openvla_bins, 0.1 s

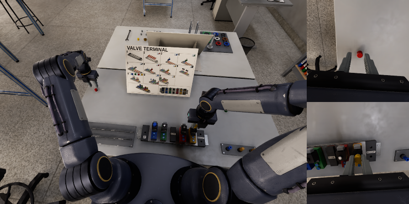R 207 116 659, 0 55 83, 99 8 -6, 17. L -397 -110 899, 0 55 84, 99 9 -5, 32. Base. Head 6 57. Camera 738, 0 -55 -84

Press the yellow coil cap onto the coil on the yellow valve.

128 128 128 128 128 128 0 128 128 128 128 128 128 74 128 128 128 128 128
